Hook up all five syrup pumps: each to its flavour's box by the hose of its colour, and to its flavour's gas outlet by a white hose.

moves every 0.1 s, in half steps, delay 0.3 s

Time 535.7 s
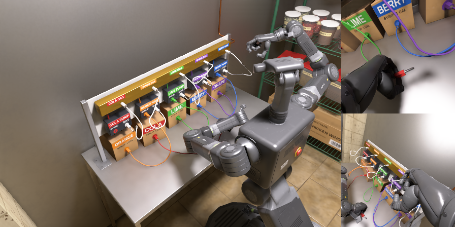C540 R598663551454588488413459529018t517524606i517570607m507543574r490540566l479539559e690688535 L567779533513597522587500450004t518468605i519441607m506456572r490460563l479461558e516731467

Lm500500497r500500497l500500498
hold
Lm500500497r499499498l500499498
hold
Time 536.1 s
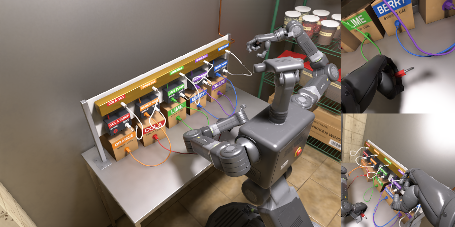C540 R598663551454588488413459529018t517524606i517570607m507543574r490540566l479539559e690688535 L567778533513597522587500450004t518467606i518440607m506456568r491460560l479460555e516731467

hold
Lm500499499r500498499l500499499
hold
hold
Lt500499499i500503499
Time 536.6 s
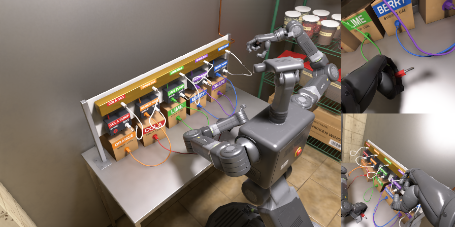C540 R598663551454588488413459529018t517524606i517570607m507543574r490540566l479539559e690688535 L567778533513597522587500450005t518467606i518440607m506456563r490458556l478459551e516731467

Lt500499500i500501500r500501500
Lt500501500i500499500m500501500
Lt500502500i500499500
Lt500503500i500498500
Lt500503500i500498500
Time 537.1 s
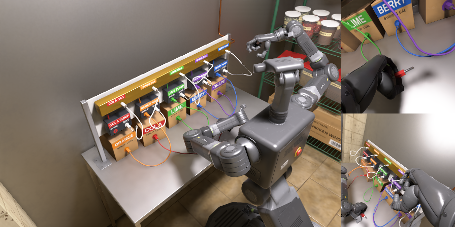C540 R598663551454588488413459529018t517524606i517570607m507543574r490540566l479539559e690688535 L567778533513597522587500450006t518468606i518439608m506455563r490458556l478459551e516731467

Lt499508501i499492500m500500504r500500503l501502502
Lt499509501i499491500m500500506r500501503l500502505
Lt499508501i499492500m500500506r500501507l500501504
Li499498500m500500506l500500503
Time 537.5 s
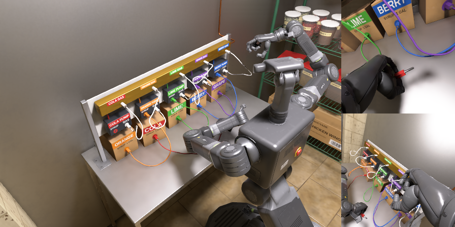C540 R598663551454588488413459529018t517524606i517570607m507543574r490540566l479539559e690688535 L567778533513597522587500450010t518471606i518436607m506456563r490459556l478459551e516731467

Lt499501500m500500506r500500506l501500505
Lt500495499i501505499m500500503r500500502l501500503
Lt501488497i502511496m500500498r500499498l500500499
Lt501484495i502514494r500500497l500500497
